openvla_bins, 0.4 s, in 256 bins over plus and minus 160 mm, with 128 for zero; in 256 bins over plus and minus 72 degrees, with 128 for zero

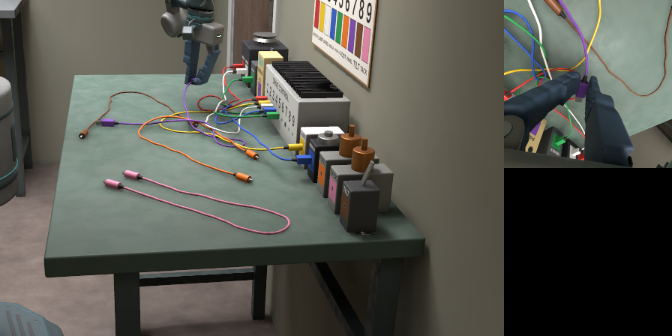R -145 -215 1753, -15 89 42, -82 -35 45, 15. Base. Camera 520, 4 -93 -36

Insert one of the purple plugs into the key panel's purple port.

175 113 163 126 177 148 0 128 128 128
